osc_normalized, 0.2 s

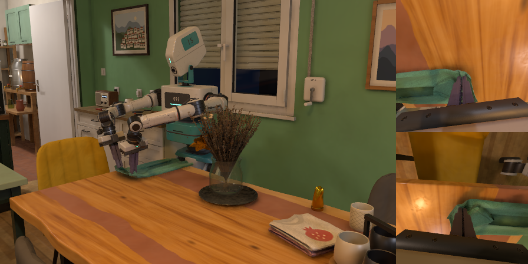R 552 -15 807, -8 30 -95, -99 10 12, 3. L 565 113 808, -14 -28 -95, 99 -10 -12, 3. Base. Camera 1609 1464 1342, -73 -65 -20, -66 75 0

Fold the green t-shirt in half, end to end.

[-0.018, -0.004, 0.056, 0.008, 0.010, -0.002, 0.93, -0.020, -0.003, 0.056, -0.005, 0.006, 0.001, 0.92, 0.000, 0.000, 0.000]
